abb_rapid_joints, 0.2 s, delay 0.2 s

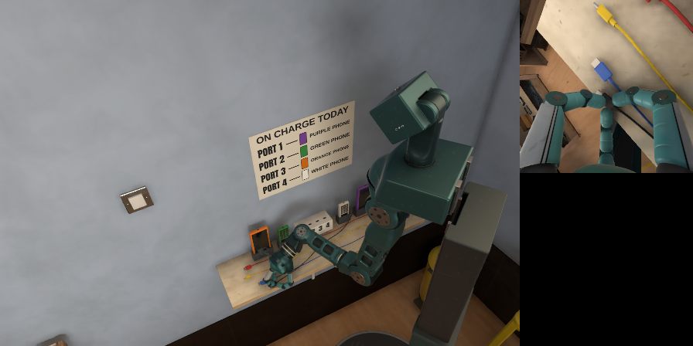R joints 8 3 91 64 -82 98, 446 107 4, 14 40 -91, -30 -86 -42, 14, tips 0 -11 137, 16 9 136, -15 8 137. Torso joints 766. Base. Camera -116 713 1285, 51 -57 -65, -81 -58 -12
MoveAbsJ [8.3,2.8,90.9,64.0,-81.5,97.9], vmax, fine, tool0;
g_MoveTo 14.2;
Set_thumb [0.0,-10.7,136.5];
Set_index [16.3,9.4,136.1];
Set_middle [-14.5,8.4,136.6];
Set_torso [766.3];
Set_base [0.0,0.0,0.0];

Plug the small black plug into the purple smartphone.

MoveAbsJ [8.3,2.8,90.6,64.1,-81.4,97.8], vmax, fine, tool0;
g_MoveTo 9.7;
Set_thumb [0.0,-4.2,136.5];
Set_index [16.1,9.3,136.5];
Set_middle [-13.9,8.3,136.6];
